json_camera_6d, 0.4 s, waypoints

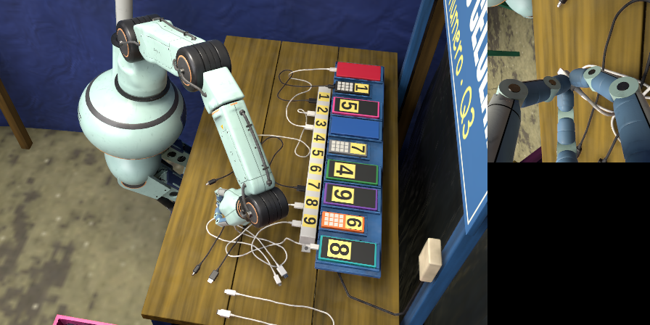R -55 114 1367, -41 7 91, 50 85 16, 4, tips 0 -7 143, 12 3 145, -12 3 145. Base. Camera 1232, -1 -62 -78
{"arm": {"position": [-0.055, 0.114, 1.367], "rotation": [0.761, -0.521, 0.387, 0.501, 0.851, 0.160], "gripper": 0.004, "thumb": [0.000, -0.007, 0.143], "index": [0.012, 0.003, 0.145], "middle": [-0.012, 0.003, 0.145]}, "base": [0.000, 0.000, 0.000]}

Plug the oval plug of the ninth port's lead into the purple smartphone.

{"arm": {"position": [-0.019, 0.102, 1.376], "rotation": [0.967, -0.215, 0.138, 0.205, 0.975, 0.082], "gripper": 0.000, "thumb": [0.000, -0.007, 0.143], "index": [0.002, 0.001, 0.140], "middle": [-0.002, 0.001, 0.140]}, "base": [0.000, 0.000, 0.000]}
